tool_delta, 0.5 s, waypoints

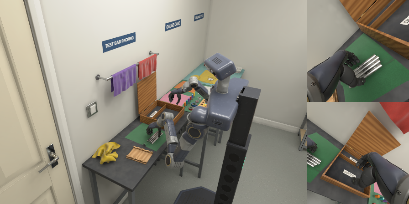R 174 808 1483, -9 99 5, -86 -11 50, 39, tips 15 20 124, 21 74 125, 4 74 125, -13 74 122, -27 76 110. L 24 992 1306, 0 100 0, 79 0 -62, 54, tips 15 -12 124, 21 -81 126, 4 -81 125, -12 -82 122, -27 -84 109. Base. Camera 1831, 1 48 88, 100 -1 0

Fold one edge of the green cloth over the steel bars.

R505497503500500499499t500500500i500500500m500500500r500499500l500500500 L496504494500500502499t500499500i500500500m500500500r500501500l500501500 B500500500
